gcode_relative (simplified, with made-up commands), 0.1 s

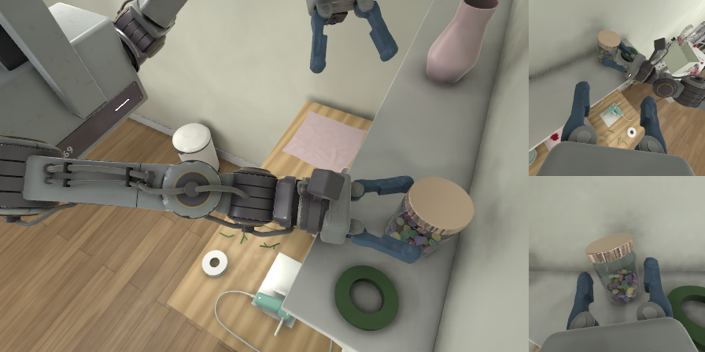R 688 2 1473, 94 33 0, 33 -94 0, 72. L 563 123 1570, 55 -62 -56, -75 -66 0, 72. Base. Camera 639 -200 1787, -32 46 -83, 87 50 -6

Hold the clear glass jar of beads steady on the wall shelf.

T1 G91 G1 X2.9 Y0.9 Z0.5
